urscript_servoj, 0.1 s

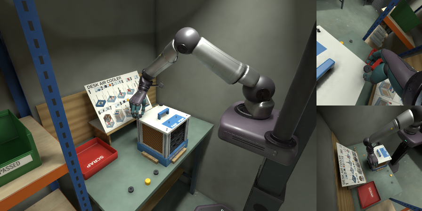R joints -28 60 -36 78 -106 -74 51, 576 176 252, 0 0 -100, -11 99 0, 35, tips 15 22 124, 24 72 126, 6 72 125, -10 40 66, -21 39 60. Torso joints 921. Base. Camera -19 760 735, 55 -70 -46, -78 -62 1
servoj([-0.4916, 1.0451, -0.6274, 1.3547, -1.8504, -1.2991, 0.8962])
rq_move(163)
set_thumb([0.015, 0.022, 0.124])
set_index([0.024, 0.072, 0.126])
set_middle([0.006, 0.072, 0.125])
set_ring([-0.010, 0.040, 0.066])
set_little([-0.021, 0.039, 0.060])
set_torso([0.921])
set_base([0.000, 0.000, 0.0000])

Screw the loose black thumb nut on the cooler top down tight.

servoj([-0.4178, 1.0043, -0.4955, 1.3544, -1.9520, -1.2282, 0.9215])
rq_move(181)
set_thumb([0.015, 0.026, 0.124])
set_index([0.023, 0.066, 0.126])
set_middle([0.006, 0.067, 0.125])
set_ring([-0.010, 0.041, 0.065])
